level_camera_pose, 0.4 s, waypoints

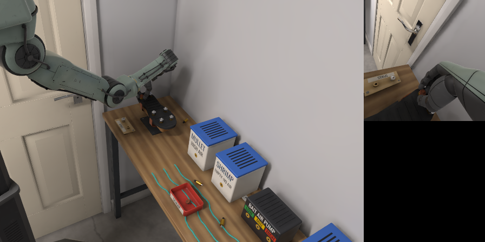R -116 894 1323, 0 100 0, -88 0 48, 14, tips 21 38 148, 31 70 150, 8 72 149, -13 51 67. Base. Camera 1014, 6 62 79, 100 -9 0
R471724581500600500412500548014t500500500i500500500m500500500r500500500 B500500500

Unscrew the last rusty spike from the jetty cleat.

R471724581500600500453500588021t500497500i500506499m500503500r500498505
